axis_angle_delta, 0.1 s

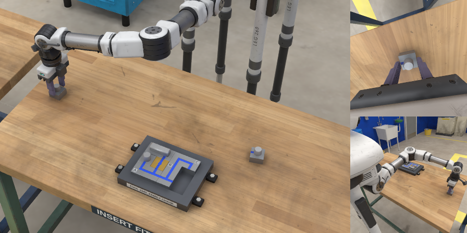R 728 -288 38, 0 1 -100, -99 -12 0, 44. Base. Camera 1675 896 1452, -56 -40 -73, -59 81 1

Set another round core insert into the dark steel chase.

position: 0.0 0.0 0.0; gripper: 1.2
base: 0.0 0.0 0.0
